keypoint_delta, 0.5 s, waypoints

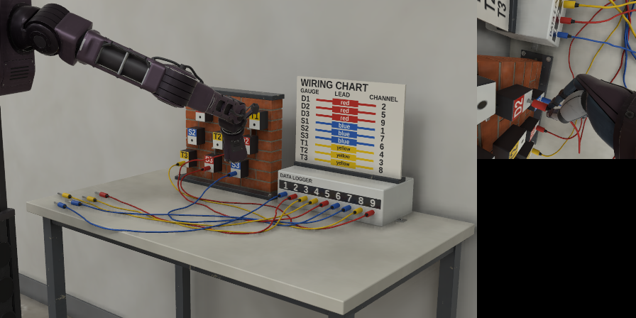R -10 420 1975, -20 35 92, 32 91 -28, 0, tips 12 27 105, 17 40 105, 6 37 58, -8 34 53, -18 33 48. Base. Camera 561, 0 22 98, 100 0 0

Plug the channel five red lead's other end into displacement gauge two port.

R505498509498495501501503499t502517495i499489495m500500498r500501497l500501498 B500500500
